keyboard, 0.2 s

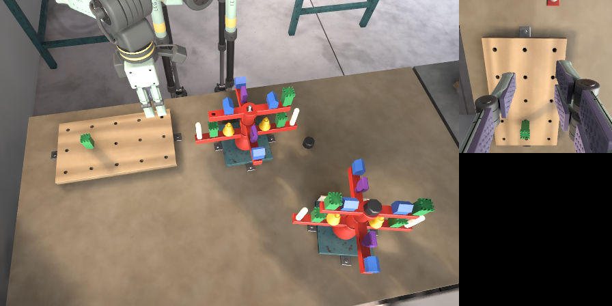R -152 568 419, 1 100 -1, 19 -1 -98, 40. Camera 776, 2 89 46, 100 -2 0

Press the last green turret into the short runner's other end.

> a56 f15 s5
